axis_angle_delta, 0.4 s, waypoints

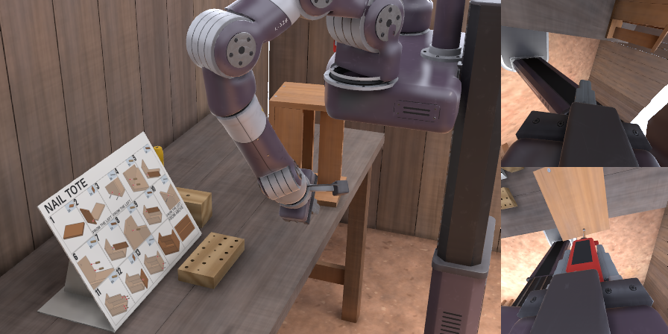R 233 -380 1212, 0 -1 -100, 0 -100 1, 46. L 145 173 1007, -5 -76 -64, 4 -65 76, 0. Base. Camera -185 1350 1663, 33 -84 -42, -93 -36 0

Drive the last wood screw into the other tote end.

right position: 0.0 0.2 -0.9; rotation: 0.72 0.29 -0.63 0.3; gripper: 3.6
left position: 0.0 0.0 0.0; rotation: 0.03 1.00 0.03 0.1
base: 0.0 0.0 0.0
